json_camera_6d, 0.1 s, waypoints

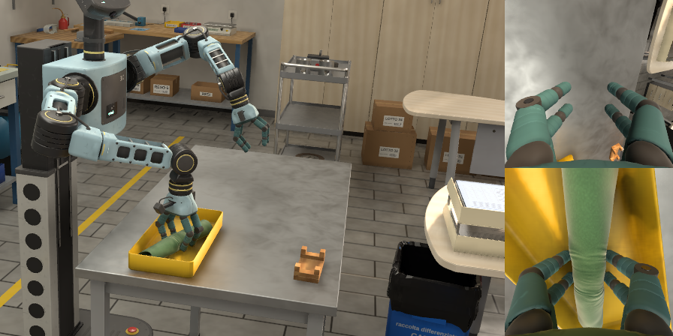R -189 187 1650, -7 95 31, -83 -23 51, 42, tips 18 -31 131, 19 28 131, -19 28 131, -19 -28 131. L 11 -80 2097, 35 91 21, 91 -29 -28, 49, tips 19 33 131, 19 -32 131, -19 -33 131, -19 33 131. Base. Camera 728, 7 -95 -31
{"right": {"position": [-0.189, 0.187, 1.650], "rotation": [-0.552, 0.227, -0.802, -0.831, -0.227, 0.508], "gripper": 0.042, "thumb": [0.018, -0.031, 0.131], "index": [0.019, 0.028, 0.131], "middle": [-0.019, 0.028, 0.131], "ring": [-0.019, -0.028, 0.131]}, "left": {"position": [0.011, -0.080, 2.097], "rotation": [0.198, -0.295, 0.935, 0.915, -0.288, -0.284], "gripper": 0.049, "thumb": [0.019, 0.033, 0.131], "index": [0.019, -0.032, 0.131], "middle": [-0.019, -0.033, 0.131], "ring": [-0.019, 0.033, 0.131]}, "base": [0.000, 0.000, 0.000]}

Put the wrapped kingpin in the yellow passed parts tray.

{"right": {"position": [-0.189, 0.187, 1.649], "rotation": [-0.548, 0.220, -0.807, -0.833, -0.231, 0.503], "gripper": 0.075, "thumb": [0.018, -0.047, 0.130], "index": [0.019, 0.048, 0.131], "middle": [-0.019, 0.047, 0.131], "ring": [-0.019, -0.047, 0.131]}, "left": {"position": [0.012, -0.079, 2.097], "rotation": [0.196, -0.294, 0.935, 0.914, -0.289, -0.283], "gripper": 0.052, "thumb": [0.019, 0.034, 0.131], "index": [0.019, -0.034, 0.131], "middle": [-0.019, -0.034, 0.131], "ring": [-0.019, 0.034, 0.131]}, "base": [0.001, 0.001, 0.000]}
